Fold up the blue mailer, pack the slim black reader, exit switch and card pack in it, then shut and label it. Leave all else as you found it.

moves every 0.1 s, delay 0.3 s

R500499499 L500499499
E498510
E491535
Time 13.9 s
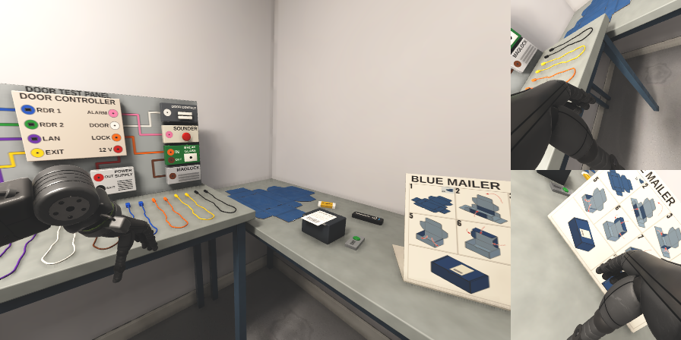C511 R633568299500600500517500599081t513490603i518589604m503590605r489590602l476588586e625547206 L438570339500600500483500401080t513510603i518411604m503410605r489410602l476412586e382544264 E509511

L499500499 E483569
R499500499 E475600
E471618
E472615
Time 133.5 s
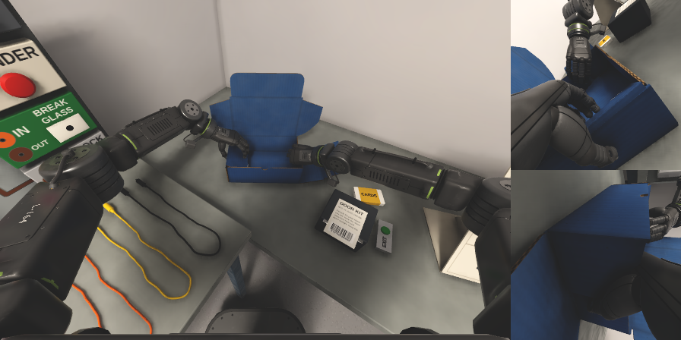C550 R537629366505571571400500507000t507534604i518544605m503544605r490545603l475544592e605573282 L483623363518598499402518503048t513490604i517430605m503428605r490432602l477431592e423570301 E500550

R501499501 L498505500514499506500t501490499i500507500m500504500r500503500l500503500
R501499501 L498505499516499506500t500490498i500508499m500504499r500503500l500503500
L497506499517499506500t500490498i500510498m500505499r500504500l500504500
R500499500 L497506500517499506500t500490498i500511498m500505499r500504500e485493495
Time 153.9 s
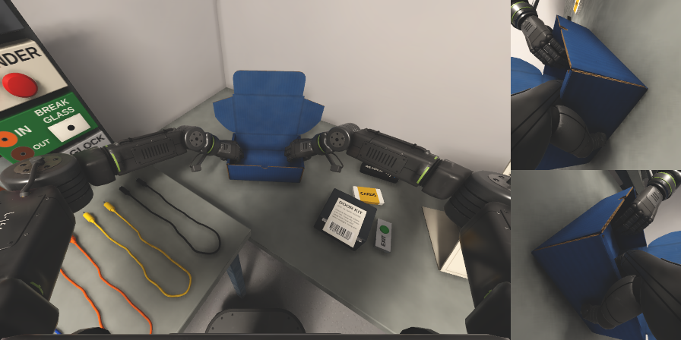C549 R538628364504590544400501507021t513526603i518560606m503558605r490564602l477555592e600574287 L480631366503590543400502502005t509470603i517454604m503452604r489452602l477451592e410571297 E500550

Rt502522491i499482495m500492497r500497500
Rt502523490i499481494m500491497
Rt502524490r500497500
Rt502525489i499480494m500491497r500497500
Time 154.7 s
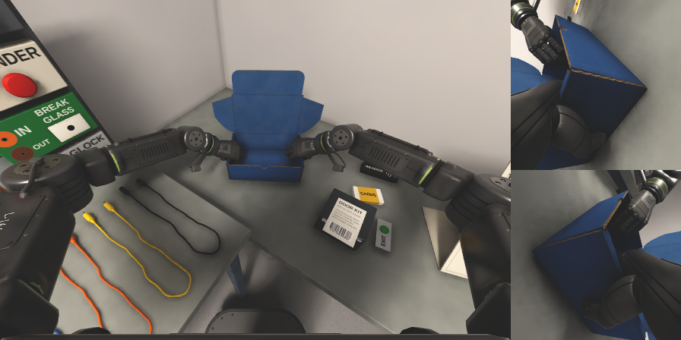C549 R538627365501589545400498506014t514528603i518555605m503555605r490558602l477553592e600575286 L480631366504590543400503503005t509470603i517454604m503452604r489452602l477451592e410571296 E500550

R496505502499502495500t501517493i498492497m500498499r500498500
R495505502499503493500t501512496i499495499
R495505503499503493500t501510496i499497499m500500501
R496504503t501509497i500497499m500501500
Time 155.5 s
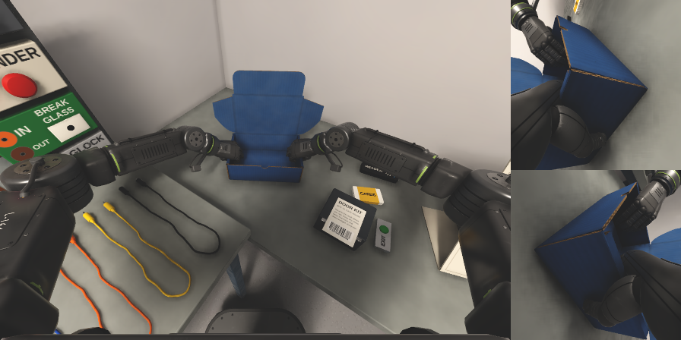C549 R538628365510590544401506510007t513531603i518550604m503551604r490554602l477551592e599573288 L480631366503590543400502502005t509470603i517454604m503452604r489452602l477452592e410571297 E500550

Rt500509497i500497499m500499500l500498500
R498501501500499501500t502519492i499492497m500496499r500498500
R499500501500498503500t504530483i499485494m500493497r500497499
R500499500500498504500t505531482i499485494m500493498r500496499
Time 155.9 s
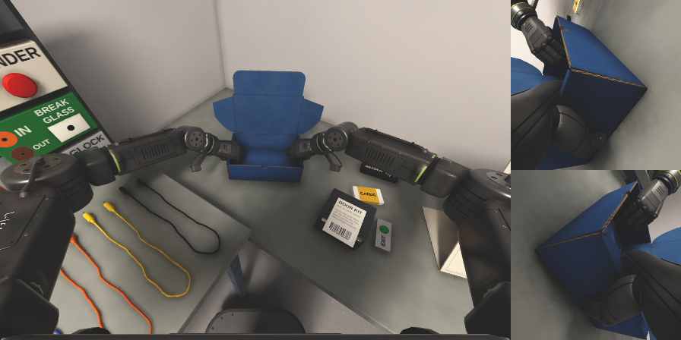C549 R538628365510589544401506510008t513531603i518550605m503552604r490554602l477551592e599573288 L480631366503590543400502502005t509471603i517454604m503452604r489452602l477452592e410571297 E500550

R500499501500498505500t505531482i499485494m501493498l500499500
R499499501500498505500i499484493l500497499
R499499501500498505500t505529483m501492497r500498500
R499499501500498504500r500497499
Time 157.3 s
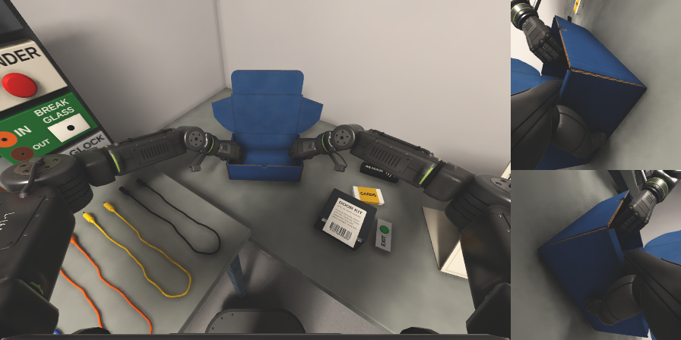C549 R539627365501590544400498506004t512533602i516549604m503550604r490551601l476550592e601575286 L480631366504590543400503502005t509470603i517454604m503452604r489452602l477452592e410571296 E500550

R498511501t503516493
R498512502i499493497l500497499
R499513502t503515494i499494498m500497499r500499500
R499514502
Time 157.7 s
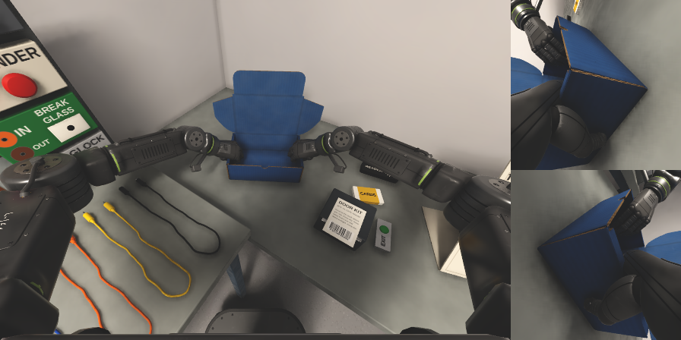C549 R539629365501589545400498506004t513533603i518550605m503550604r489551601l477550592e600576286 L480631367503590543400502502005t509471603i517454604m503452604r489452602l477452592e410571297 E500550

R499514502t504515494 L500518500
R500514502t503515494i500491497l501498500
L500518500
R500513502
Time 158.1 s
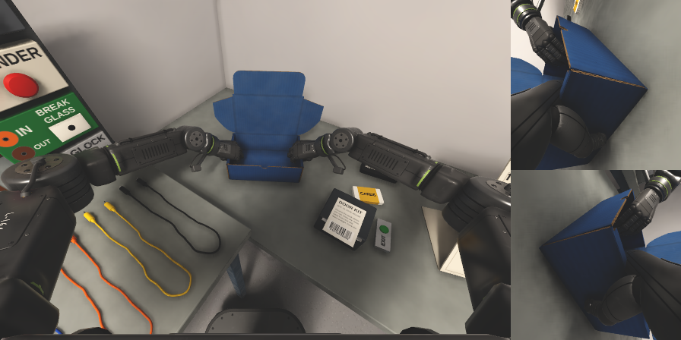C549 R539630365501589545400498506005t512532603i517549604m503550604r489551602l476550592e600577286 L480631367503590543400502502005t508471603i517454604m503452604r489452602l477452592e411571297 E500550

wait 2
R500511502t504514494i499492497 L499516500t506482494
R500509502t504514495 L499514500i500505498
R500508501t503513495i500493497m500498499 L499511500t506483494
R500506501 L499509500
R500505501 L499506499
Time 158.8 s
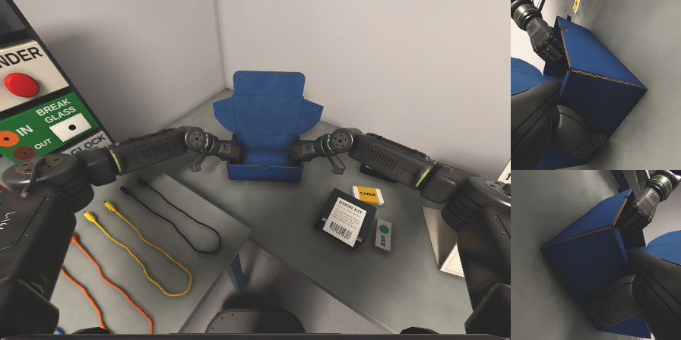C549 R539630365501590545400498506005t511532602i517549604m503550604r489551602l476550592e600577286 L480631367503590543400502502005t508471603i517454604m503452604r489452602l477452592e411571297 E500550

R500503500i500493498m500498500 L498505499t506484495m501500500
Rt503512496 L498504499
hold
hold
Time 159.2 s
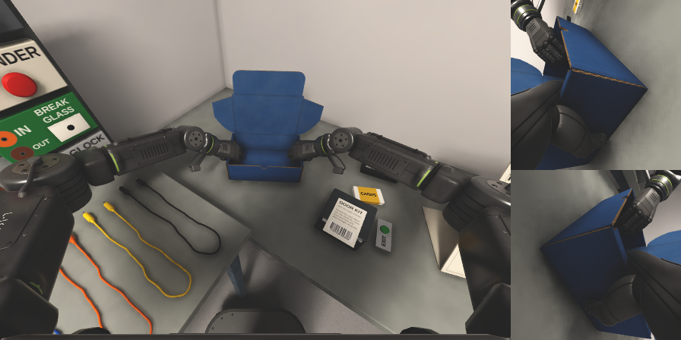C550 R538629364501590544400498506005t511532602i518549604m503550604r489551602l476550592e601576285 L480631366503590543400502503005t509471603i517454604m503452604r489452602l477452592e410571296 E500550

R501501493 L501502492
R503498486 L502500484t504485495
R506498474 L505499472
R508498466 L507499463m499500500e483491491
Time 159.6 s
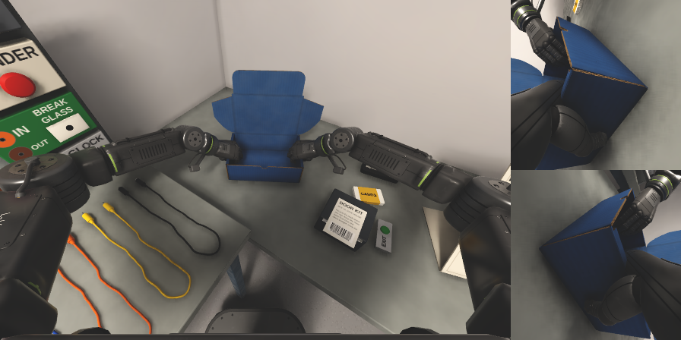C550 R538629364501590544400498506005t512532603i518549605m503550604r489551602l476550592e601576284 L480631365503590544400502503005t509471603i517454604m504452604r489452602l477452592e409570295 E500550

R508499465t502513495i499491497m501496498 L508499463
R507500470 L507500469r501503499
R505504481 L504504480
R502507490 L502507489
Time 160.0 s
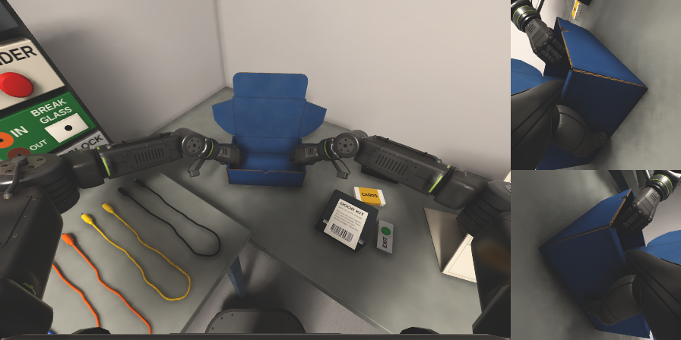C550 R540629355501590544400498506005t512532603i518550605m503550605r489551602l477550592e607574278 L481630357503590544400502503005t510470603i517453604m504451604r489452602l477451592e405567292 E500550

R501507496
L500507496
hold
hold
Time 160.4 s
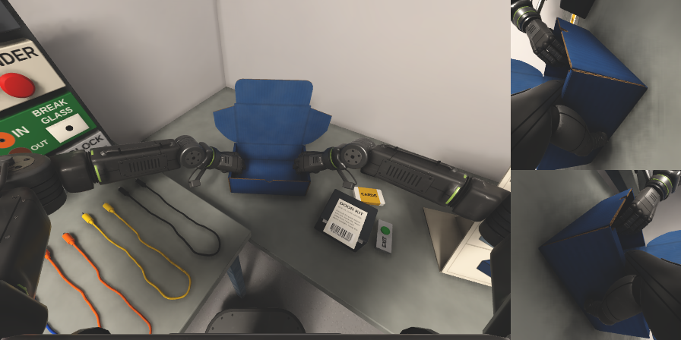C550 R541629350501590544400498506005t512532603i518549605m504550604r489551602l477550592e610574275 L483631352503590544400502503005t509470604i517453604m503451604r490452602l477451592e403567291 E500550

R500503498t502510497i500493498m500497499 L500505497t504488496i500504498r500502499
R500502498t501503499i500498499m500499500r500499500l500499500 L500503497t501496499i500501500r500501500l501500500
R501500499t500499500i500501500m500501500r500501500l500501500 L500501497t500501500i500499500m500499500r500499500l500499500
R501499499t500499500i500502500r500502500l500502500 L500500497i500498500m500498500r500498500l500498500
R501497499t500498500i500502500m500502500r500503500l500502500 L499499498t501501500i500498500m500497500r500497500l500497500
R500496499t500498500i500502500m500503500r500503500l500503500 L499498498501500499500t501502500i500497500m500497500r500497500l500497500
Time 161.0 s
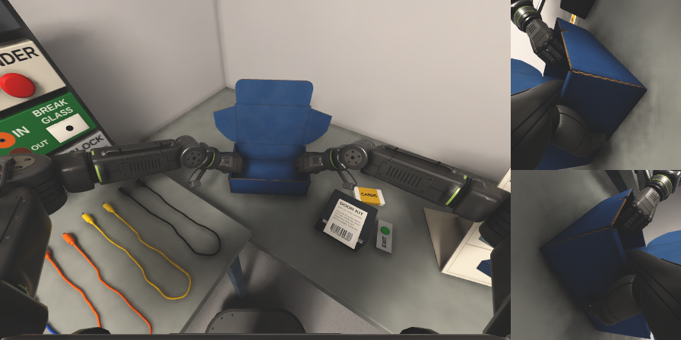C550 R542629350501590544400498506007t511531603i518550605m504551604r489551602l476550592e610574275 L483631351503590543400502503007t508472604i517453604m503451604r489452602l477451592e403567291 E500550

Rt500493500i500506500m500506500r500506500l500507500 L499498499t502506500i500494500m500494500r500493500l500493500
Rt501487501i500511500m500512500r500510500l500511500 Lt503512500i500488501m500488501r500489500l500488500
Rt501482501i500516500m500516501r500514500l500517500 Lt503515500i501483501m500484501r500484500l501485501
Rt501483501i500515500m500514501r500512500 Lt503515501i501483501m500484501l499483500
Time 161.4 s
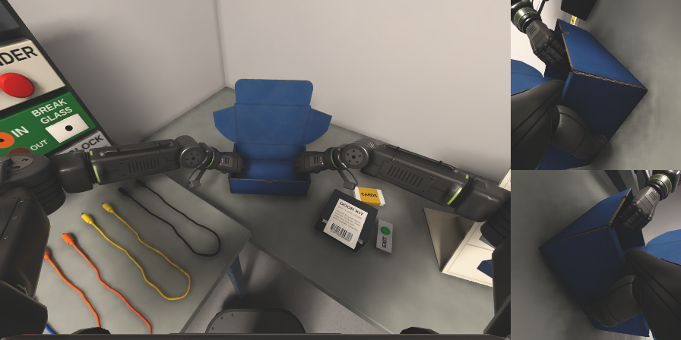C550 R542628350501590544400498506013t511529603i518554605m504554604r489555602l476554592e610574275 L483630351504590543400503503014t509475604i517449604m503447604r489448602l477447592e403567291 E500550

Rt501488500r500510500l501508499 Li501488500r500488500l500489500
Rt501493500l501505499 Lr500493500l500493499
hold
hold
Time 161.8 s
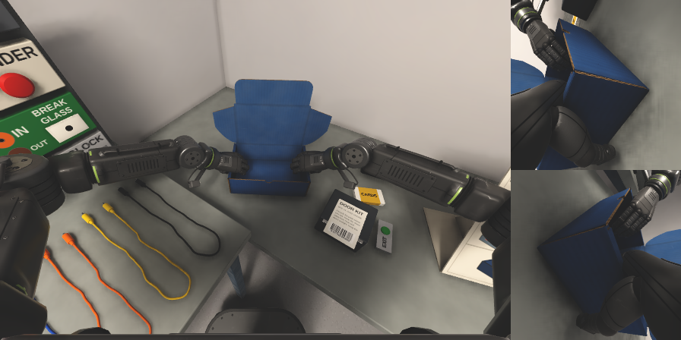C550 R542628350501590544400498506049t512510604i518571605m504571605r489570602l477571592e610574275 L483630351504590544400503503049t512491605i518431605m503429605r489432602l476428592e402567291 E500550

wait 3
R500496499e499494502 L500496499e501496501
R500489499e499488502 L500490499e501489501
R500480499e499480502 L500480499e501481501
R499471499e499475501 L500472498e500475500
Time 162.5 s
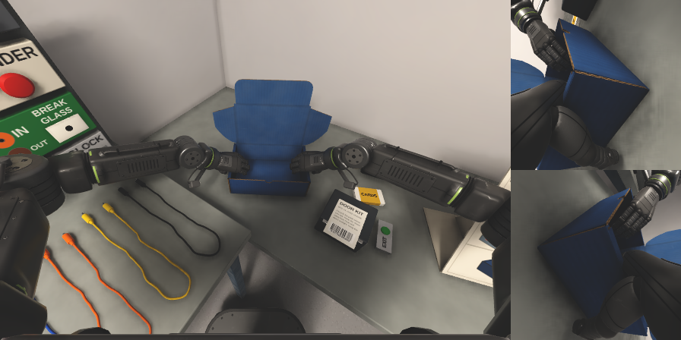C550 R542628350501590544400498506053t513506604i518572605m504572605r489572602l477574592e610574275 L483630351504590544400503503052t512493605i518428605m503428605r489427602l477425592e402567291 E500550

R499466498e499470501 L500466498e500471500
R499465499e499469501 L500466498e500469500
R500466499e499469501 L500467499e501469501
R500467499e499470502 L500468499e501469501
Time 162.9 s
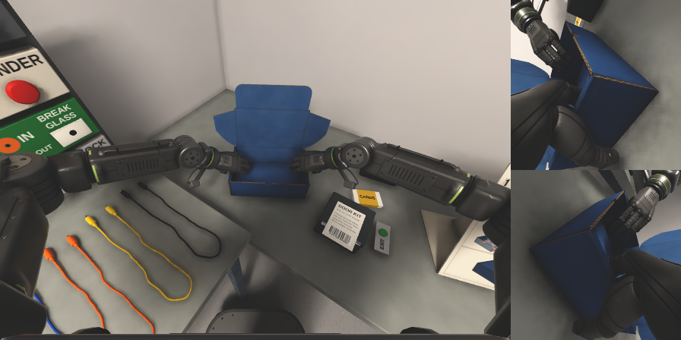C550 R542628350501590544400498506053t513506604i518572605m504572605r489572602l477574592e610572275 L483629351504590544400503503052t512493605i518428605m503428605r489427602l477425592e402565291 E500550

R500471499e499472501 L500471499e501472501
R500472499e499473502 L500472499e501473501
R500474499e499475501 L500474499e501475500
R500474499e498474501 L500474499e501475500
